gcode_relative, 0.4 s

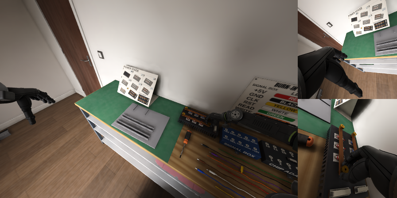R 493 -483 81, 0 0 -100, 94 35 0, 16, tips 12 23 104, 20 51 106, 5 53 105, -8 33 55, -18 32 50. L 425 331 404, 0 0 -100, -100 0 0, 81, tips 13 10 103, 18 -89 104, 3 -90 105, -11 -90 102, -24 -88 86. Base. Camera 137 -11 664, 75 -10 -65, -13 -99 0

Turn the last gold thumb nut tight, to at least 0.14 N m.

T1 G91 G1 X0.0 Y-0.3 Z-0.9 A0.0 B0.1 C-6.2 S0.0
T1 M100 (thumb) 1.5 13.7 -4.5
T1 M100 (index) -1.1 -4.1 -2.0
T1 M100 (middle) 0.0 -3.2 -2.7
T1 M100 (ring) 0.0 -0.1 -3.0
T1 M100 (little) 0.8 0.4 -2.5
T2 G91 G1 X-0.3 Y0.2 Z0.0
